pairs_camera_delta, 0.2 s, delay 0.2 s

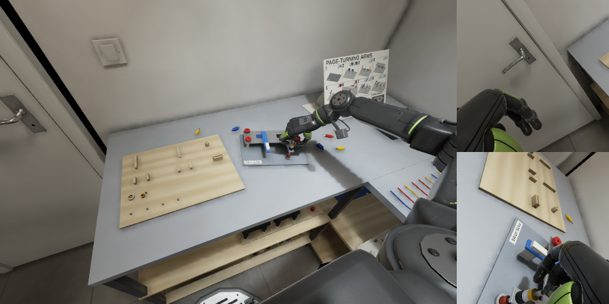R 246 -27 711, 1 59 81, -99 -9 7, 13, tips 18 27 106, 17 67 108, 6 43 74, -10 41 65, -22 39 59. L -542 68 256, 0 69 72, 40 66 -64, 33, tips 15 -23 124, 24 -70 125, 6 -71 125, -10 -40 66, -21 -39 60. Base. Head -23 46. Camera 573, 0 -70 -72

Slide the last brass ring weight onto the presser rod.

R: position x=-29 y=-13 z=-26 rotation rx=-0.1 ry=+1.0 rz=+1.0 grip=-1 thumb thumb_x=+0 thumb_y=+0 thumb_z=+0 index index_x=+0 index_y=+0 index_z=+0 middle middle_x=+0 middle_y=+0 middle_z=+0 ring ring_x=+0 ring_y=-1 ring_z=+1 little little_x=+0 little_y=+0 little_z=+0 | L: position x=+0 y=+0 z=+0 rotation rx=+0.0 ry=+0.1 rz=-0.1 grip=+1 thumb thumb_x=+0 thumb_y=+0 thumb_z=+0 index index_x=+0 index_y=-1 index_z=+0 middle middle_x=+0 middle_y=+0 middle_z=+0 ring ring_x=+0 ring_y=+0 ring_z=+0 little little_x=+0 little_y=+0 little_z=+0 | base forward=+0 left=+0 turn_left=+0.0
